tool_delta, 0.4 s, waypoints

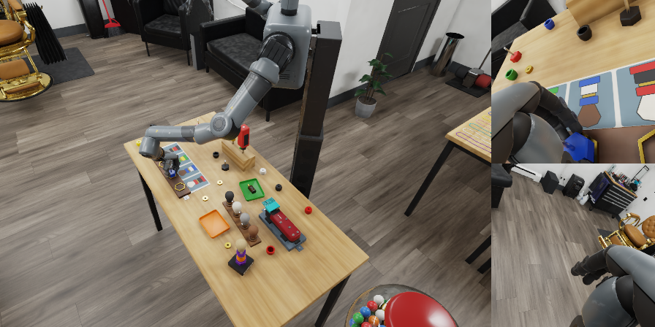R -222 521 1635, 0 100 0, -99 0 16, 96, tips 17 -13 122, 29 106 123, 6 107 125, -18 107 121. L -331 1026 1008, -5 99 -10, -42 -11 -90, 31, tips 17 -21 123, 26 -69 125, 6 -69 124, -14 -43 56. Base. Camera 1064, 1 69 72, 100 -1 0

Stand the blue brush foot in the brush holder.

R500500500500500500500t500500500i500500500 L500501504512500500485t501484497i499509498m500507498r500501500 B500500500
